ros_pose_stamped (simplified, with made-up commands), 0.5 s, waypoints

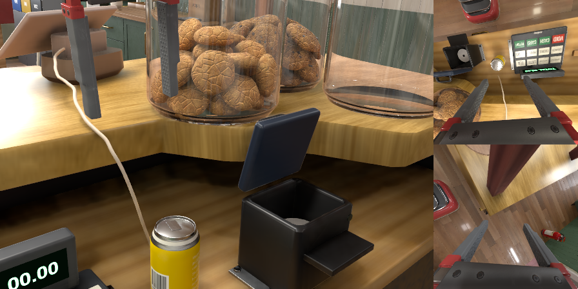R 515 -551 1228, 40 15 -91, 80 -54 26, 80. L 647 358 1148, 6 -11 -99, 5 99 -11, 80. Camera 250 595 1277, 69 -62 -37, -66 -75 4
right_pose: {position: {x: 0.5154, y: -0.5507, z: 1.2284}, orientation: {x: 0.849, y: 0.481, z: 0.215, w: 0.033}}
right_gripper: {position: 0.0800}
left_pose: {position: {x: 0.6471, y: 0.3580, z: 1.1478}, orientation: {x: 0.022, y: 0.998, z: -0.057, w: 0.031}}
left_gripper: {position: 0.0800}

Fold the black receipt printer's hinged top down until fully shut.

right_pose: {position: {x: 0.5145, y: -0.5516, z: 1.2291}, orientation: {x: 0.849, y: 0.481, z: 0.216, w: 0.033}}
left_pose: {position: {x: 0.7001, y: 0.2510, z: 1.1272}, orientation: {x: 0.038, y: 0.976, z: -0.091, w: 0.192}}
